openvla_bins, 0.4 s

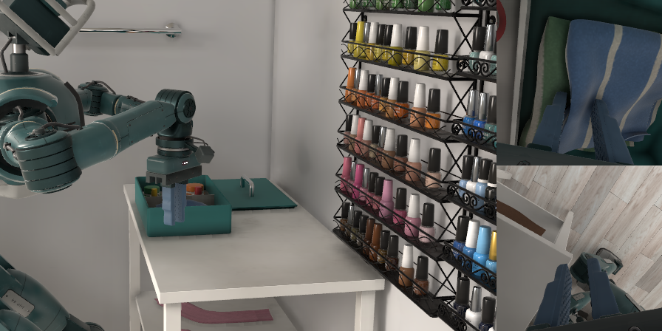R -139 97 1486, -2 98 20, -53 16 -83, 18. L -179 98 2095, 3 100 -4, 21 -4 -98, 26. Base. Camera 1273, 2 -98 -20

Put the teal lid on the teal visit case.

128 128 128 128 128 128 41 131 79 131 168 132 138 98 128 128 128
